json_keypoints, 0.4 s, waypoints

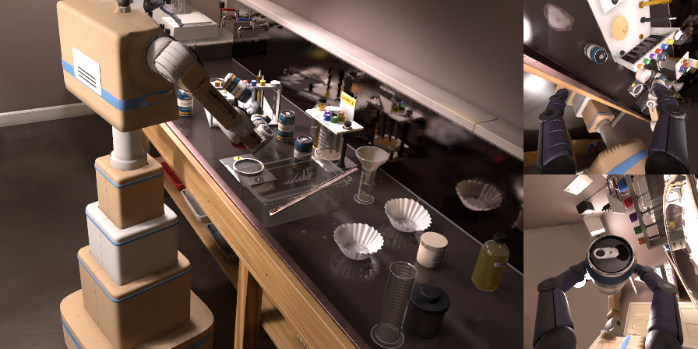R 482 -10 221, 29 90 32, -36 41 -84, 56, tips 0 -38 146, 0 35 146. L 408 423 354, 17 -50 -85, 54 -67 50, 126, tips 0 74 146, 0 -74 147. Base. Camera -797 -1605 1059, 57 65 -50, 77 -63 7
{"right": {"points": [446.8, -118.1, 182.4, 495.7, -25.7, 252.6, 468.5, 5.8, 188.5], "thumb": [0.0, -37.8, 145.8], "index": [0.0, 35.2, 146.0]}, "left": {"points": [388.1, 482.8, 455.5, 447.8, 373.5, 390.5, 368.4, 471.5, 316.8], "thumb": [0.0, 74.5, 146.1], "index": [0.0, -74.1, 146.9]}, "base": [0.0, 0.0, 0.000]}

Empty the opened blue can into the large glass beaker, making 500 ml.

{"right": {"points": [446.8, -118.1, 182.4, 493.1, -22.7, 246.6, 471.1, 2.8, 194.6], "thumb": [0.0, -15.7, 140.9], "index": [0.0, 2.6, 136.3]}, "left": {"points": [388.1, 482.5, 455.6, 447.8, 373.3, 390.5, 368.5, 471.5, 316.9], "thumb": [0.0, 74.6, 146.0], "index": [0.0, -73.7, 147.0]}, "base": [0.0, 0.1, 0.000]}
